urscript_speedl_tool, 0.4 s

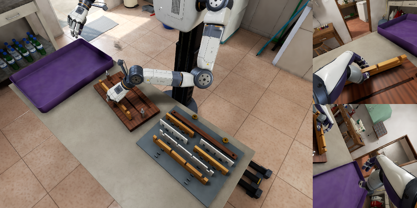R -442 619 944, -41 88 -24, -12 -31 -94, 37, tips 15 21 124, 24 72 125, 6 73 125, -10 40 66, -21 39 60. L -243 818 659, -27 91 33, 77 -1 64, 7, tips 15 -35 124, 24 -57 125, 7 -58 125, -10 -43 56, -22 -42 51. Base. Camera 905, -1 80 60, 100 1 0

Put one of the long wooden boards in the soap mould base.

speedl(in_tool([0.000, 0.000, 0.000, 0.00, 0.00, 0.00]), a=5) # right
rq_move(156) # right
set_thumb([0.000, 0.000, 0.000]) # right
set_index([0.000, 0.000, 0.000]) # right
set_middle([0.000, 0.000, 0.000]) # right
set_ring([0.000, 0.000, 0.000]) # right
set_little([0.000, 0.000, 0.000]) # right
speedl(in_tool([-0.003, 0.000, 0.016, -0.01, -0.01, 0.00]), a=5) # left
rq_move(255) # left
set_thumb([0.000, 0.000, 0.000]) # left
set_index([0.000, 0.000, 0.000]) # left
set_middle([0.000, 0.000, 0.000]) # left
set_ring([0.000, 0.000, 0.000]) # left
set_little([0.000, 0.000, 0.000]) # left
set_base([0.000, 0.000, 0.000])
